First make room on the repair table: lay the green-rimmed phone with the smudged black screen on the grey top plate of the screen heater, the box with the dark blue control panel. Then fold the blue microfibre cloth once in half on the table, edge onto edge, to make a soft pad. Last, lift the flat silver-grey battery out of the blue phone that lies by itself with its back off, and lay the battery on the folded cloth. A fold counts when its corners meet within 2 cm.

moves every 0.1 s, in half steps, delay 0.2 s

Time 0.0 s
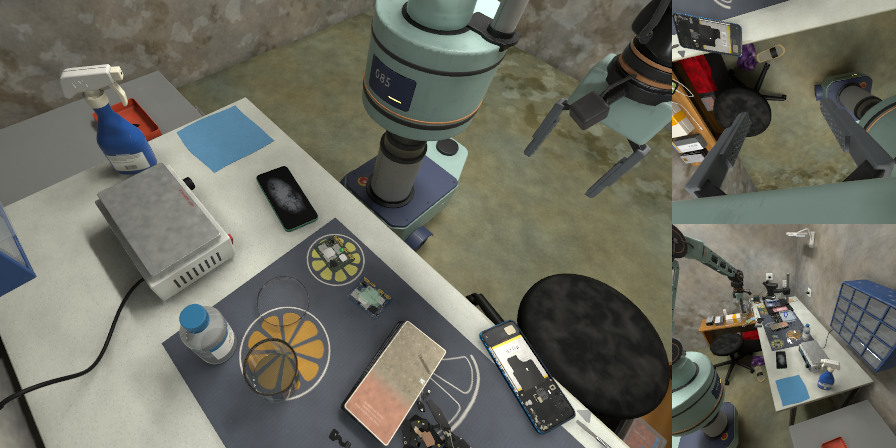C557 R578582330500600500433500574080e574474412

hold
R490504505500496500500
R473512510500490500500
R446526518500478500500
R418538524500466500500
R397550531500458500500
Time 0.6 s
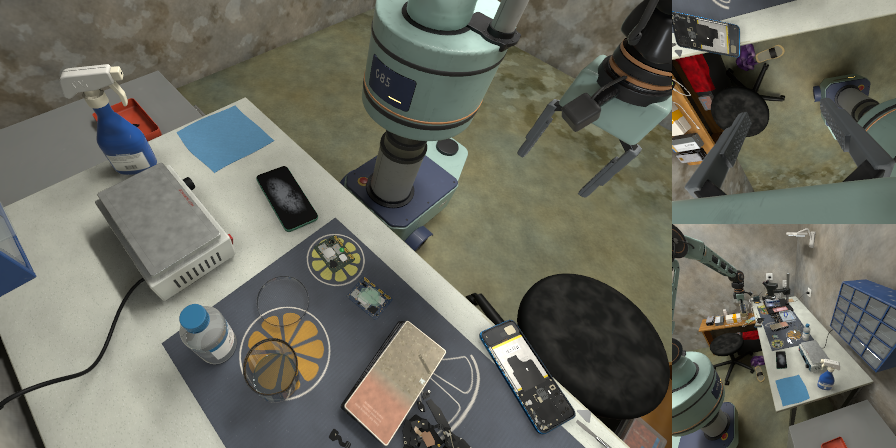C557 R574585332500600500429500570080e572474412

R387556536500454500500
R382558539500452500500
R382558537500452500500
R381558536500452500500
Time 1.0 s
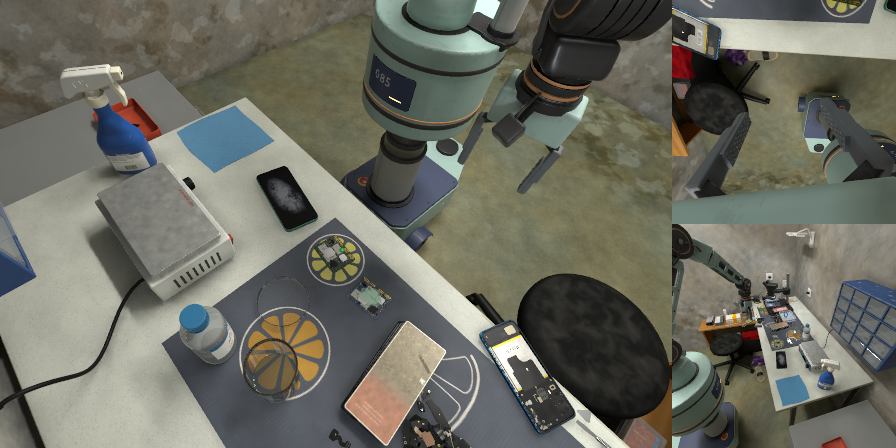C557 R553595338500600500411500545080e562475411

R380558538500452500500
R380558538500450500500
R382558539500450500500
R382558539500450500500
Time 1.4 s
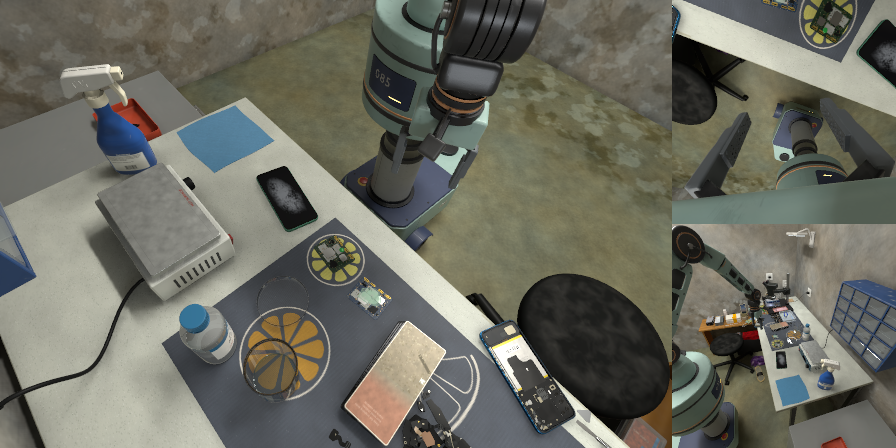C557 R531606345500600500401500517080e549477409

R382558537500452500500
R380558538499452502500
R381558536499452502500
R381558536500452500500
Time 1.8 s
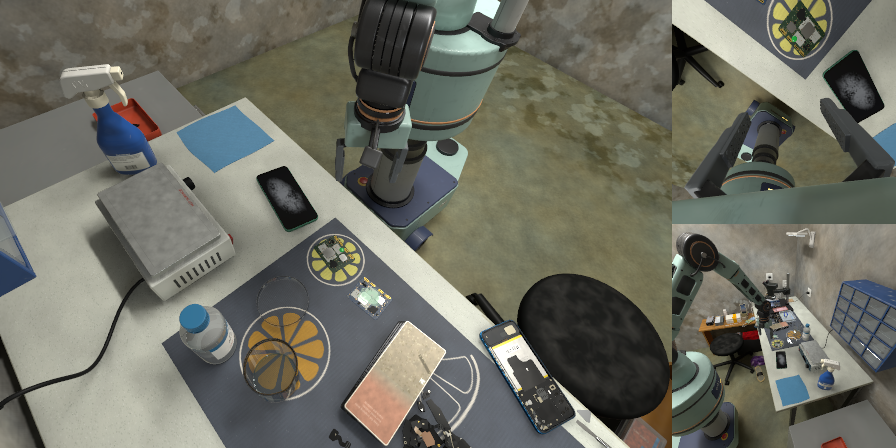C557 R513615351500600500400500491080e533483408

R382558539500452500500
R389562537500454500500
R401566530498458499500
R429566523500470500500
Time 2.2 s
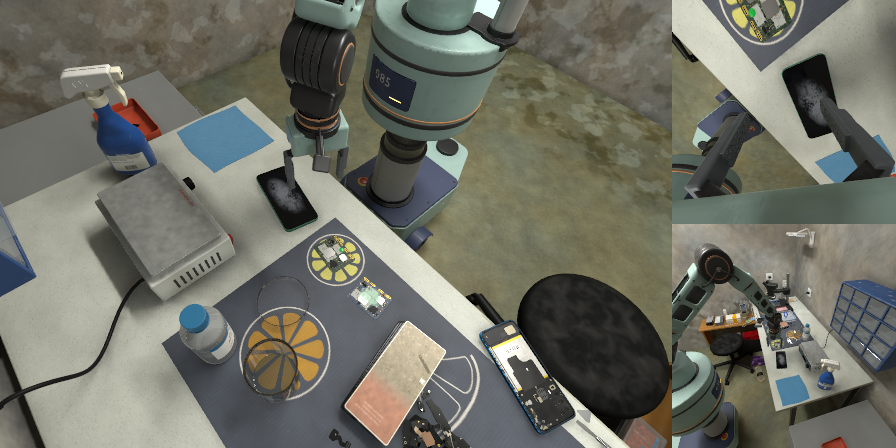C557 R490627358500600500409500459080e517491410

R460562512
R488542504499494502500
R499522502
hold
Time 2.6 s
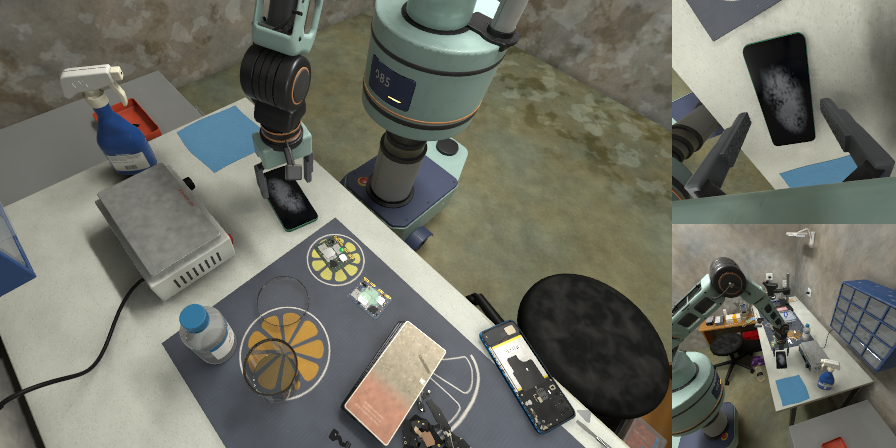C557 R483637360500600500413501450080e507499409

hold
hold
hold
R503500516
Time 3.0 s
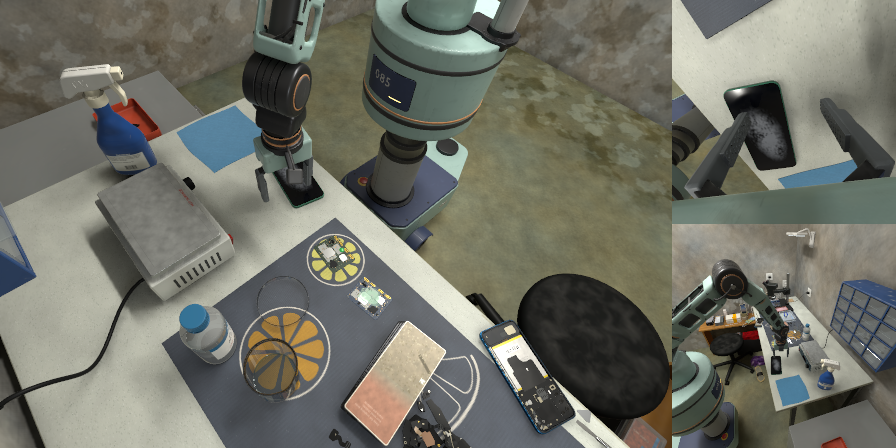C557 R483637360500600500413500450080e507500409

R504502531
R506502552
R507502561
R508502559
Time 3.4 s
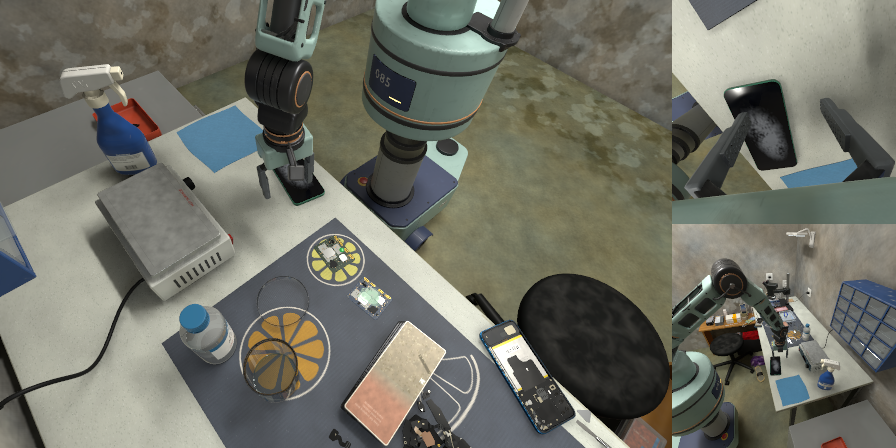C557 R483638366500600500413500450080e507498410

R507502549
R505502529
hold
hold
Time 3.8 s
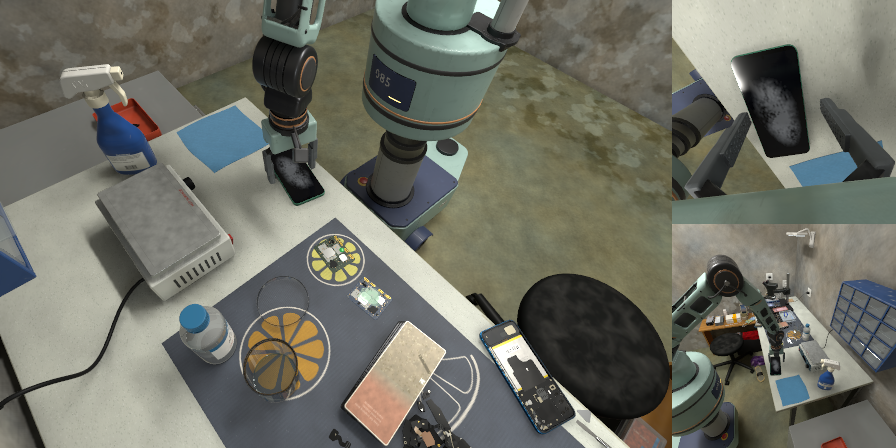C557 R484638373500600500413500450080e507495414

hold
R501508509
R503516518
R503520518
R501518509
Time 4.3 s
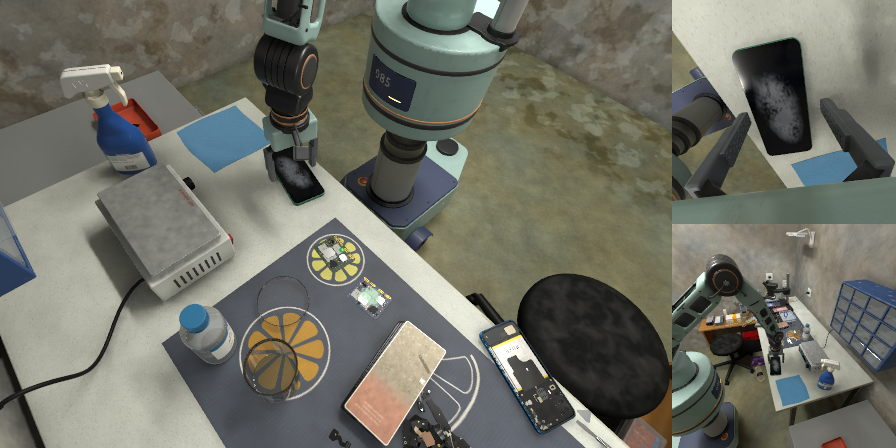C557 R485639375500600500413500450080e506496414

R501516503
R502516501
R500514500
R500510500
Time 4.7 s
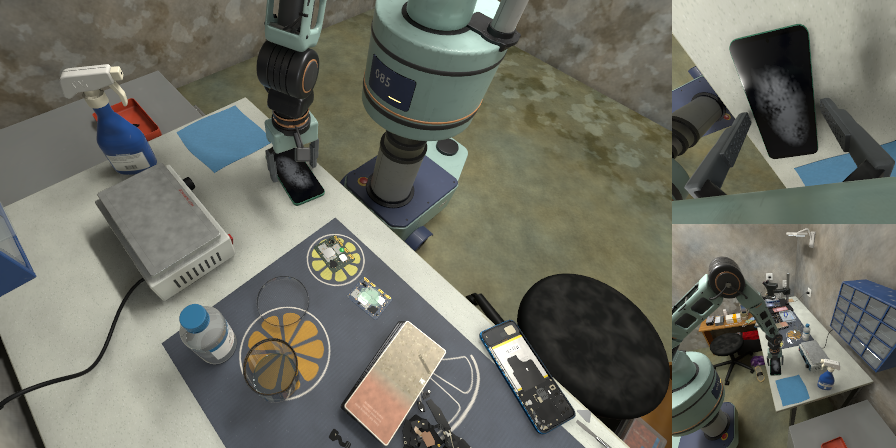C557 R485643376500600500413500450080e505498413

R500506500
R500502500500500500484
R500504500
R500506500
